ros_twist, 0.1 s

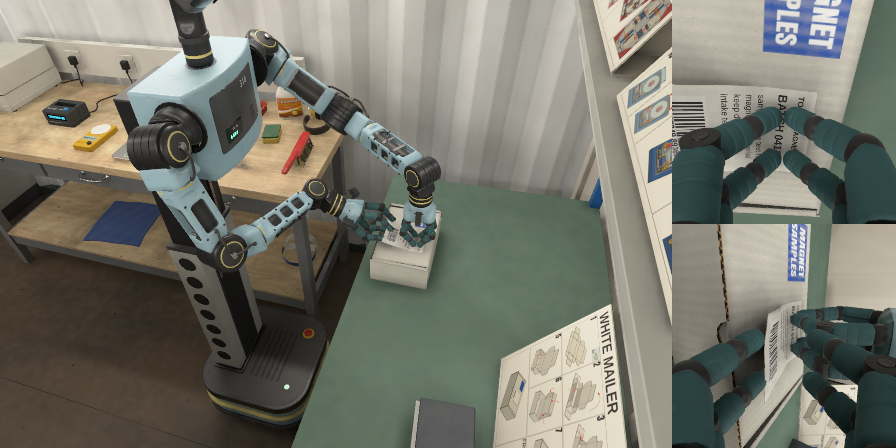R 464 56 969, 89 9 -45, 45 1 89, 29, tips 19 -22 132, 19 24 132, -19 23 132, -19 -22 132. L 555 55 950, 1 0 -100, 100 7 1, 1, tips 19 8 129, 19 -9 130, -19 -10 130, -19 7 129. Base. Camera 660 -866 1846, -26 69 -67, 95 29 -6

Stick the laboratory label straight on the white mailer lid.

right_twist: {linear: {x: 0.000, y: 0.000, z: 0.000}, angular: {x: 0.00, y: 0.00, z: 0.00}}
right_gripper: {position: 0.024}
right_thumb: {thumb_x: 0.000, thumb_y: 0.000, thumb_z: 0.000}
right_index: {index_x: 0.000, index_y: 0.000, index_z: 0.000}
right_middle: {middle_x: 0.000, middle_y: 0.000, middle_z: 0.000}
right_ring: {ring_x: 0.000, ring_y: 0.000, ring_z: 0.000}
left_twist: {linear: {x: -0.015, y: -0.013, z: 0.058}, angular: {x: 0.00, y: 0.00, z: 0.00}}
left_gripper: {position: 0.007}
left_thumb: {thumb_x: 0.000, thumb_y: 0.000, thumb_z: 0.000}
left_index: {index_x: 0.000, index_y: 0.000, index_z: 0.000}
left_middle: {middle_x: 0.000, middle_y: 0.000, middle_z: 0.000}
left_ring: {ring_x: 0.000, ring_y: 0.000, ring_z: 0.000}
cmd_vel: {linear: {x: 0.000, y: 0.000}, angular: {z: 0.00}}
